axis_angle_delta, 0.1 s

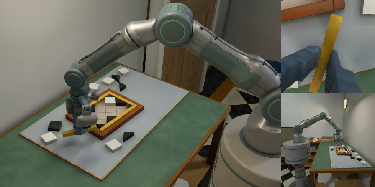R 639 263 84, 0 1 -100, -85 53 1, 14. Base. Camera -73 1024 972, 43 -71 -56, -83 -55 6

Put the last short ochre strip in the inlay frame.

position: 0.9 -2.0 0.0; rotation: -0.02 0.00 1.00 22.1; gripper: 0.9
